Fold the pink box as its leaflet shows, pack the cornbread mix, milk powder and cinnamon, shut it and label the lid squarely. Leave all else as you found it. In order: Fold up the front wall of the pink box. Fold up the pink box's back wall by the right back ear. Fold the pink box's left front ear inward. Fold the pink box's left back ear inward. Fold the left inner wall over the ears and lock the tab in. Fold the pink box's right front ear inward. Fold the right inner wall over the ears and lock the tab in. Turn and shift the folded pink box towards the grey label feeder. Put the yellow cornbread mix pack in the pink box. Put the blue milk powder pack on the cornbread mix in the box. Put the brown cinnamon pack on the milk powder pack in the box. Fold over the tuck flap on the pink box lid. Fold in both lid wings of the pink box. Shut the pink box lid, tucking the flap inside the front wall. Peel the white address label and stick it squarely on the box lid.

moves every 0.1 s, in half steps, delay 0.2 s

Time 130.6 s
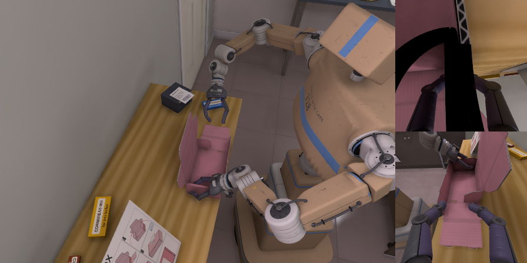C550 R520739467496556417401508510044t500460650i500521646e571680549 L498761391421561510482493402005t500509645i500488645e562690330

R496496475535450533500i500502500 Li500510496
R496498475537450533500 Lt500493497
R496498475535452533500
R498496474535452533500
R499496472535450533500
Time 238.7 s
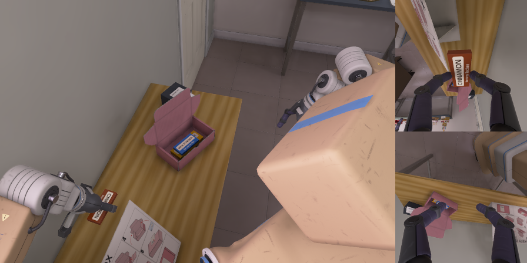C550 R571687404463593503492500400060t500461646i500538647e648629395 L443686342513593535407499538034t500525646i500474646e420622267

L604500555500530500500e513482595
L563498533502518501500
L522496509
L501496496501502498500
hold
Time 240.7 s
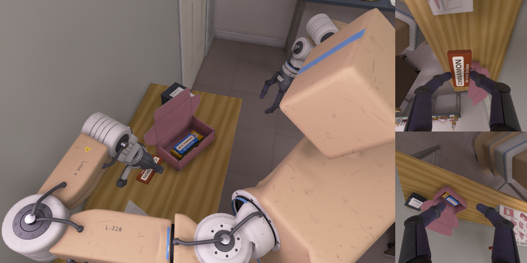C550 R560687447463593495514500401060t500461646i500538647e637629454 L466686372513593535407500537034t500525646i500474646e441619297

B542455544
B538458541
B532464534
B528469529
B522474524
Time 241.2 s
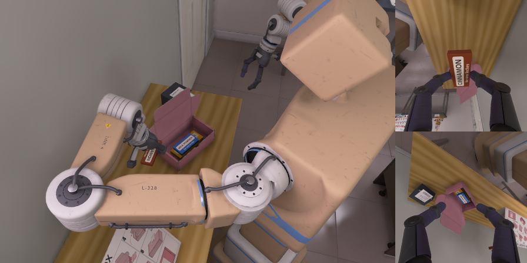C550 R546687476464593488530500405060t500461646i500538647e621629494 L465686388508593536402500522034t500525646i500474646e453618308

B515482517
B509489510
hold
hold
hold
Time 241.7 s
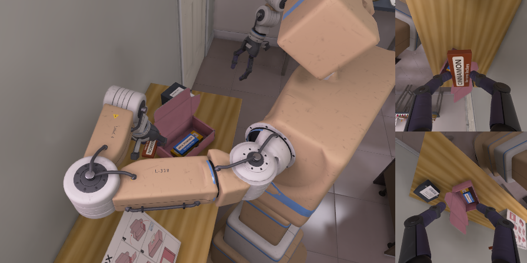C550 R541687485465593487535500406060t500461646i500538647e614629508 L464686392506593537401500516034t500525646i500474646e456618313

hold
hold
hold
hold
hold
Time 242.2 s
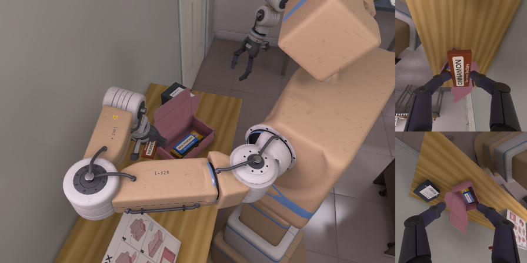C550 R540687485465593487535500406060t500461646i500538647e614629508 L464686392506593537401500516034t500525646i500474646e456618313

hold
hold
R503500499 L503500499
R503508499e496510501 L503508499e498522506
R503520499e496522501 L503520499e496544505
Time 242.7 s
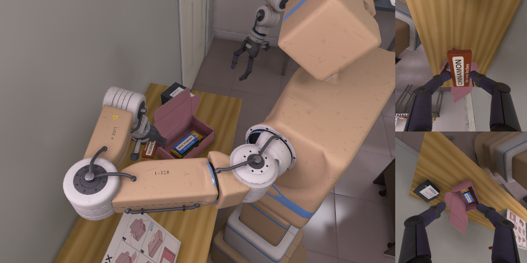C550 R541687485465593487535500406060t500461646i500538647e614629508 L464686392506593537401500516034t500525646i500474646e456619313

R501532498e496536501 L503532499e497558508
R501542498e496544501 L503542499e497564508
R503552499e498552499 L503552499e498568506
R503548499e498548499 L503550499e498562506
R503536499e497538501 L503536499e498548506
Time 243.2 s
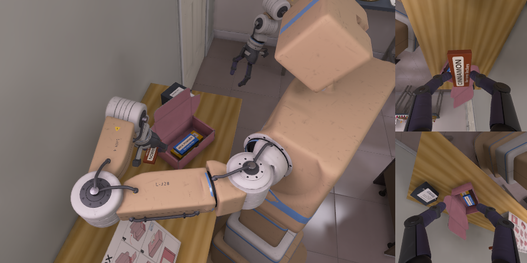C550 R541698485465593487535500406060t500461646i500538647e614640508 L464697392506593537401500516034t500525646i500474646e456634314

R503536497e497538501 L503536497e498548506
R503542497e496544501 L503542497e498554506
R501538498e496542501 L503538499e498552506
R501538498e496542501 L501536498e498550506
R503542499e496546501 L503540499e498554506
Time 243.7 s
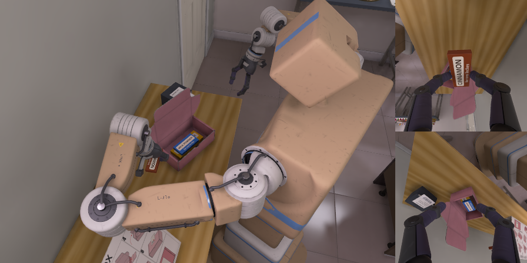C550 R541709484465593487535500406060t500461646i500538647e614651508 L464708392506593537401500516034t500525646i500474646e455648314

R503542499e496546501 L503544499e497556508
R503540499e496544501 L503542499e498552506
R503540499e496544501 L503542499e498548506
R503532499e496538501 L501532498e499540504
R501522498e496530501 L501520498e497528503
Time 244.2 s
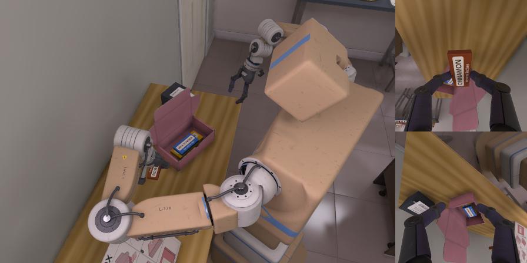C550 R541721484465593487535500406060t500461646i500538647e614663508 L464721392506593537401500516034t500525646i500474646e455662315

Re497514501 Le498518506
hold
hold
hold
hold
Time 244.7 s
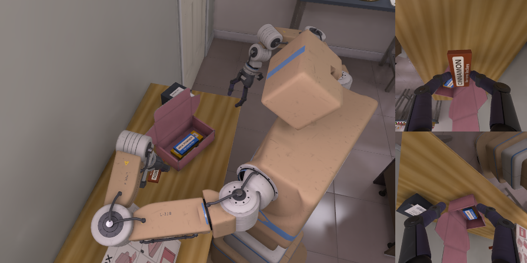C550 R541724484465593487535500406060t500461646i500538647e614666509 L464723392506593537401500516034t500525646i500474646e455666315

L511520542500518500500e494492542
R503498499 L520542585500536500500e492480582
L521550602500542500500e495478604
L522550600500544500500e507488608
L529540596502542501500e513500614
L540532595502542501500
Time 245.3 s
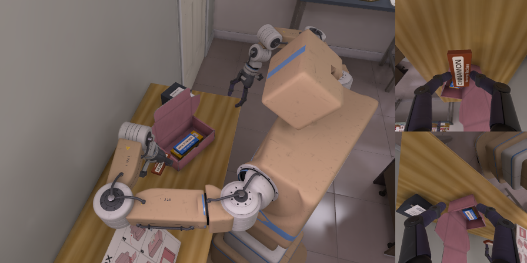C550 R540724485465593487535500406060t500461646i500538647e614666509 L468732409516593533409501540034t500525646i500474646e454662336

L554522592502534501500
L565514589502526501500
L565506583
L561504577
L548514564502500501500
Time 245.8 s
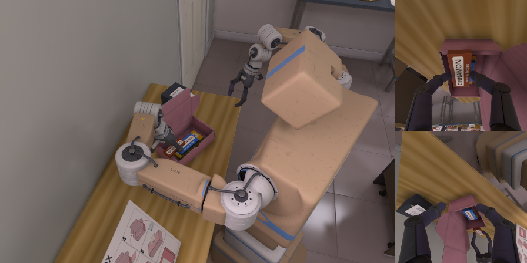C550 R541724485465593487535500406060t500461646i500538647e614666509 L481740434526593527426501567034t500525646i500474646e464664364

L532528549
L510542528
L493550515
L491546503
L496532501
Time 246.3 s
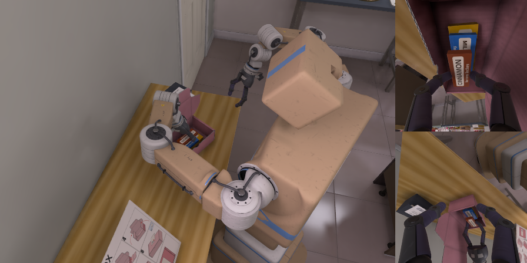C550 R541724485465593487535500406060t500461646i500538647e614666509 L490748449526593527426501567034t500525646i500474646e474669377

L499518497
hold
hold
hold
hold
